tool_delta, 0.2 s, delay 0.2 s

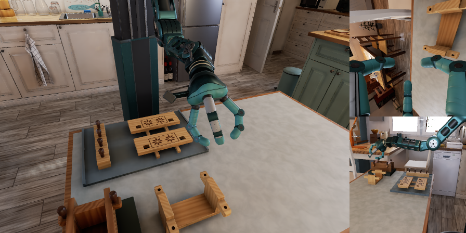R 108 294 331, 27 70 -66, 24 61 75, 58, tips 0 -37 144, 32 19 143, -32 19 143. Base. Camera 534, 1 57 82, 100 -2 0

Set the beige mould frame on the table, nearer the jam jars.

R513522526500500500501t500500500i500500500m500500500 B500500500
